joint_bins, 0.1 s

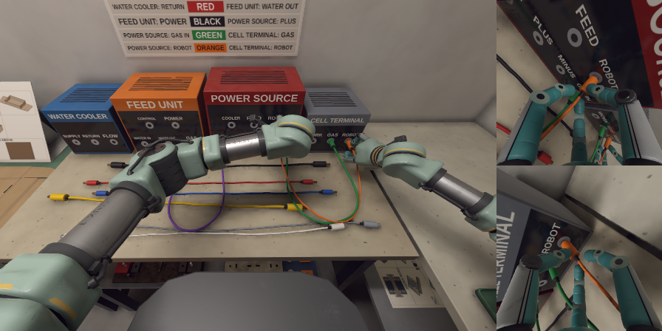R joints 50 58 -55 102 47 -61 -114, 651 -366 57, 82 0 -58, -58 -1 -82, 22, tips 0 -23 147, 15 9 147, -15 8 146. L joints 75 -2 -79 85 55 -110 -65, 649 -96 126, 82 0 -58, 58 0 82, 19, tips 0 21 147, 14 -8 147, -14 -8 147. Torso joints 341. Base. Head 0 45. Camera 107 -3 528, 71 0 -71, 0 -100 0

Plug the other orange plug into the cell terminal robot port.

128 128 128 128 128 128 128 30 128 128 128 127 128 128 129 128 128 128 128 128 128 128 128 128 25 128 128 128 126 129 128 129 128 128 128 128 128 128 128 128
